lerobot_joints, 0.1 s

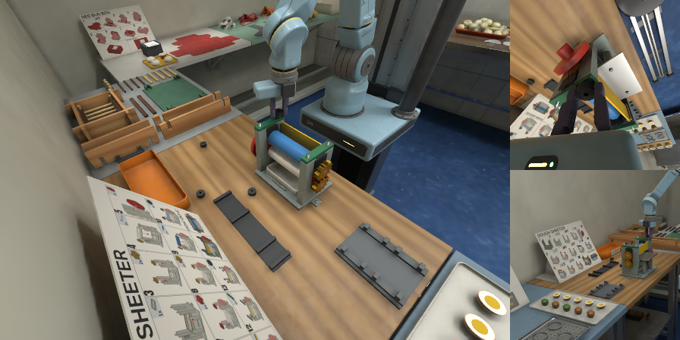R joints 0 12 6 130 -13 44 -70, 409 28 198, 1 0 -100, -91 41 -1, 23. Torso joints 539. Base. Camera 816 449 539, -41 -58 -70, -78 62 -6
{"j1.pos": 0.4, "j2.pos": 11.5, "j3.pos": 5.7, "j4.pos": 130.3, "j5.pos": -13.3, "j6.pos": 43.8, "j7.pos": -70.2, "grip.pos": 32, "t1.pos": 539.4, "forward.pos": 0.0, "left.pos": 0.0, "turn_left.pos": 0.0}

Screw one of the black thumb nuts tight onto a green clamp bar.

{"j1.pos": -4.2, "j2.pos": 11.9, "j3.pos": 1.5, "j4.pos": 129.7, "j5.pos": -12.8, "j6.pos": 44.3, "j7.pos": -46.7, "grip.pos": 0, "t1.pos": 539.5, "forward.pos": 0.0, "left.pos": 0.2, "turn_left.pos": 0.0}
